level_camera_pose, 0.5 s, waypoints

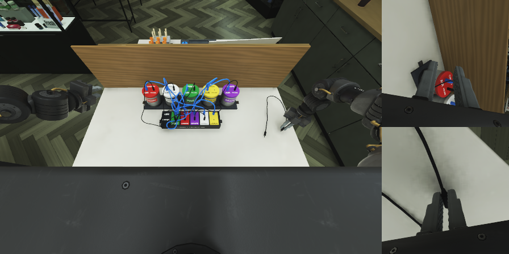R 556 676 344, -14 98 -15, 76 0 -66, 9. L -420 438 402, 1 59 81, 42 -74 54, 25. Base. Head 0 63. Camera 707, 0 89 46, 100 0 0
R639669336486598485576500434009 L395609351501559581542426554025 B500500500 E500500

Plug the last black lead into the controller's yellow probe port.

R619656339477597511591525467000 L395609350
